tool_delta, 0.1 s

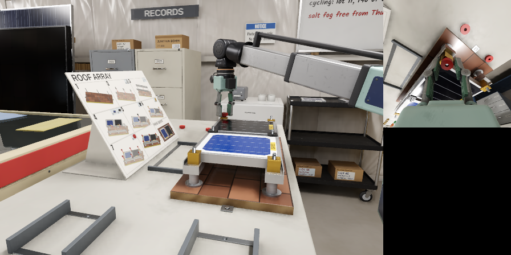R 123 165 990, 0 100 0, 90 0 43, 34. Base. Camera 1157, 0 22 98, 100 0 0

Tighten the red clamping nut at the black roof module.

R500500500500500499486
